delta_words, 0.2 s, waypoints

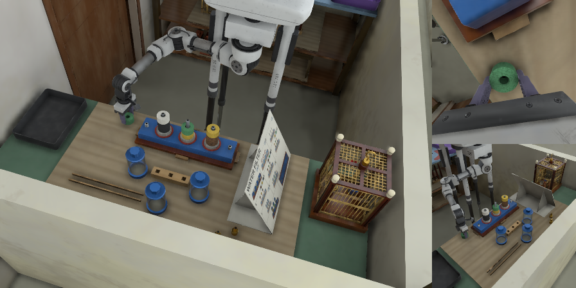R -331 1410 1191, 0 100 -1, -44 -1 -90, 54. Base. Camera 1446, 5 80 60, 100 -7 0

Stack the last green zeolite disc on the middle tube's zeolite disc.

R right 0 close 3 B500500500
